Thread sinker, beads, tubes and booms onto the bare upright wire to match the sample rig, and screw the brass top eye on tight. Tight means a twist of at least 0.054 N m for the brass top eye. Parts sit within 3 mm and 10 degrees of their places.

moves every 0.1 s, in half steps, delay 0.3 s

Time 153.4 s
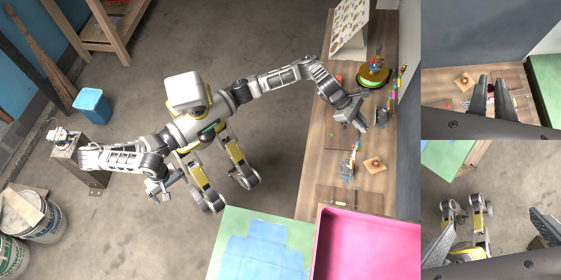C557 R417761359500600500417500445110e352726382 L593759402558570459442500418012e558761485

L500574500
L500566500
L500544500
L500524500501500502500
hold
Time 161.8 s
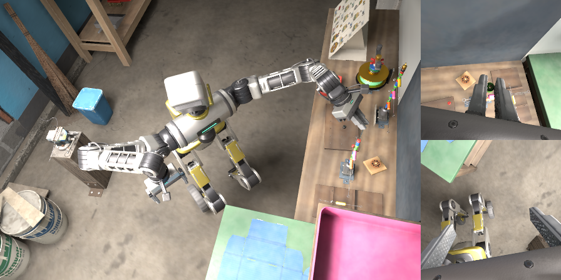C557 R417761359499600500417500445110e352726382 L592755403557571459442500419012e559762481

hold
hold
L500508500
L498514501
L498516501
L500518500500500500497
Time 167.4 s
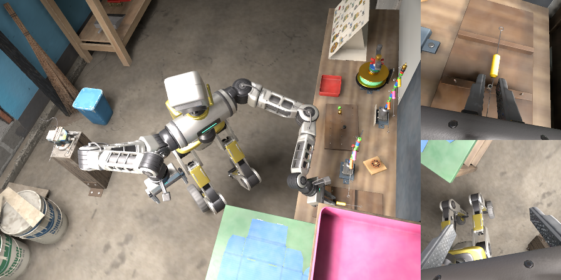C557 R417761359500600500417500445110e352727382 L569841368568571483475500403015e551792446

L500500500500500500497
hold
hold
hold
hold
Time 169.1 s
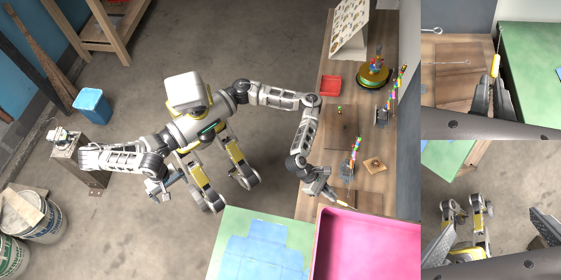C557 R417762359500600500417500445110e352727382 L565802359560564452437500422008e556775453

L523402543499538498500
L525406551500538500500
L530412558501536502500
L533416563503536501500
L538424570502536499500
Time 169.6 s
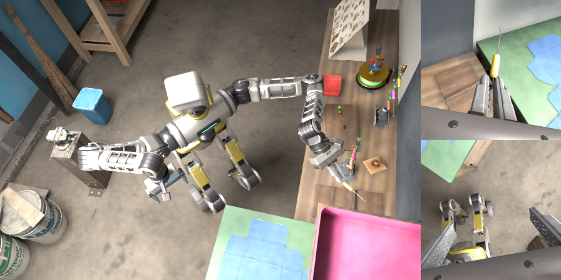C557 R417761359500600500417500445110e352727382 L569775368540563433414500449008e559767471

L540430575504534499500
L544440580504534501500
L547450584507536502500
L552470586509536501500
L552490580508536499500
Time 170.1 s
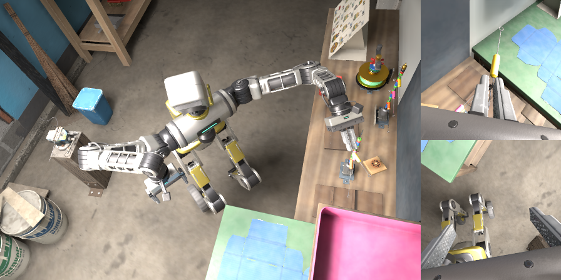C557 R417761359500600500417500445110e352727382 L580755387516565425402500479008e559765483

L539514546508530499500
L523530511508520499500
L511528494506510498500
L505516496504506499500
L502506499
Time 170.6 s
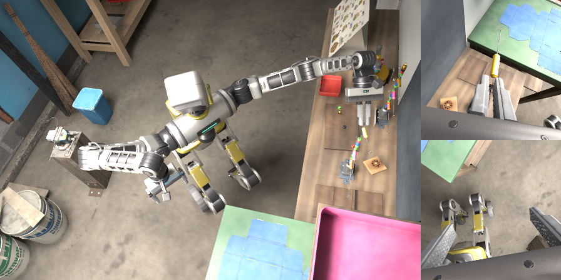C557 R417761359500600500417500445110e352727382 L591753402495570428400500507008e559763483

hold
hold
hold
L500506500
L500512500
L500514500
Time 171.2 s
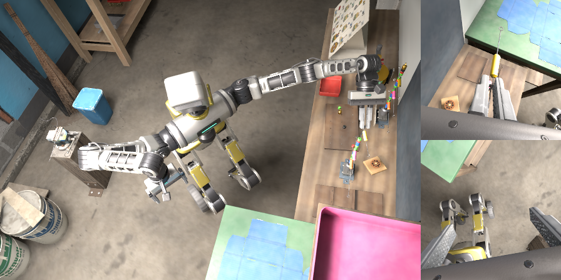C557 R417761359500600500417500445110e352727382 L591756402493571430400500510008e559763482

L500514500
L500510500
hold
hold
L500512500
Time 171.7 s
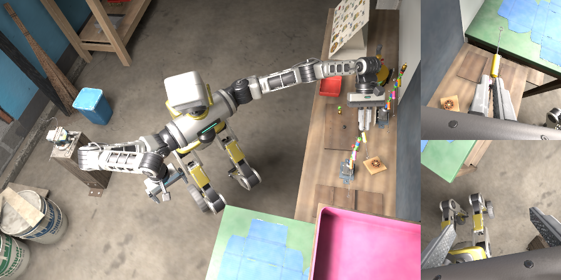C557 R417761359500600500417500445110e352727382 L591759402493571430400500510008e559765484

L500526500
L500532500500506500500
L500532500500514500500
L500536500500520500500
L500538500500522500500
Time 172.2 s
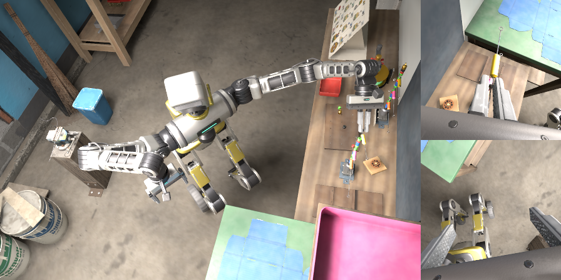C557 R417761359500600500417500445110e352727382 L591763402492571430401500511008e559767486

L500532500500520500500
L500526500500514500500
L500518500500508500500
L500512500
hold
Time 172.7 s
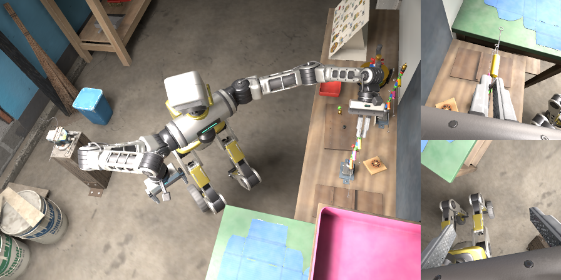C557 R417761359500600500417500445110e352727382 L591772402480571432404500528008e560770484

hold
L502502499500500500512
hold
L500500500
hold
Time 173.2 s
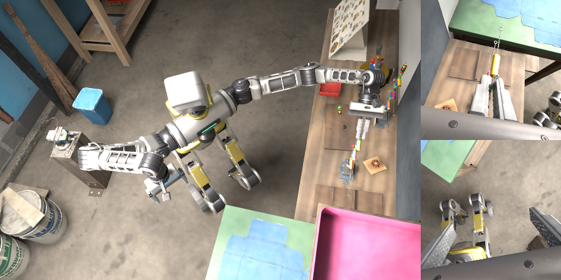C557 R417761359500600500417500445110e352727382 L591773402479571432404500529017e560771485

L501498504
L508492523
L513484544
L517476564500498500500
L520474573500496500503
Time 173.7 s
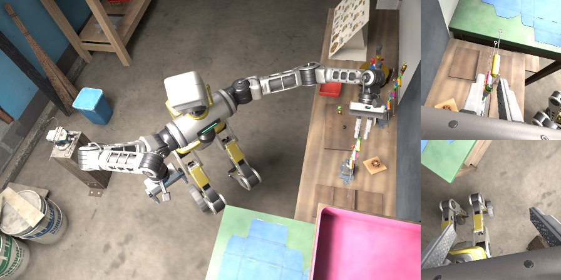C557 R417761359500600500417500445110e352727382 L591773404479571432404500529020e560771485

L525478587500492500500
L524488597500488500500
L522516598500484500500
L518544591500480500503
L513570578501476502500
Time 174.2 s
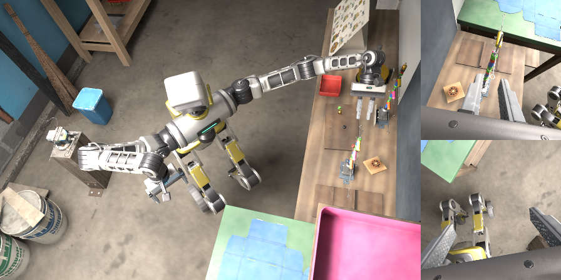C557 R417761359500600500417500445110e352727382 L597767425484570431403500524023e558770496

L507584567501474502500
L506592561500474500500
L503594560500474500500e442504585
L501592561500474500500e439504575
L502590563500472500500e439504564
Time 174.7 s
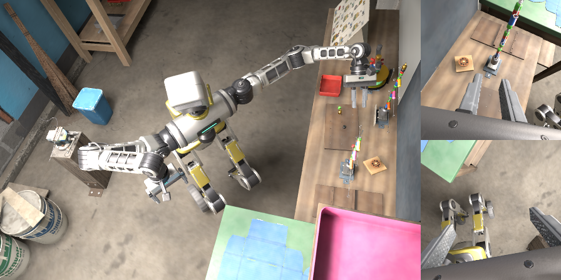C557 R417761359500600500417500445110e352727382 L601785445499570429400500502026e547775522

L501586567500472500500
L499584572500472500500
L498580577500470500500
L497576581503470501500
L497572585503470501500
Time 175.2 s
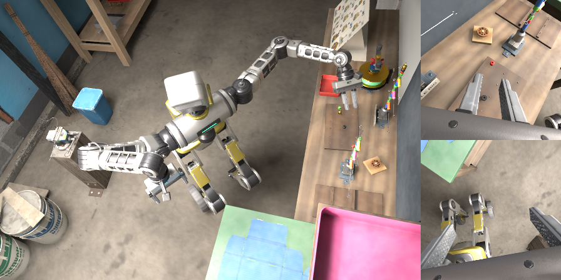C557 R417761359499600500417500445110e352726382 L601809462517570431403500476026e530776539

L498570583500470500500e447510530
L499566566500474500500
L499558542500480500500
L499534522
L500510506502496499500
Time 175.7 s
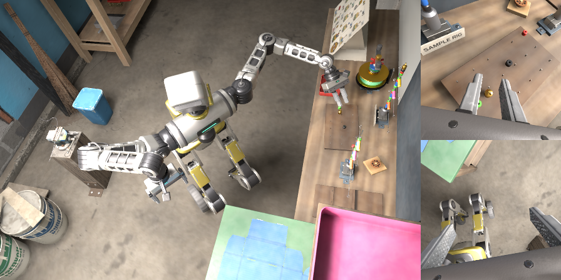C557 R417761359500600500417500445110e352726382 L601828483535570438413500451026e517777547

hold
hold
L500514500
L500528500
L502532499
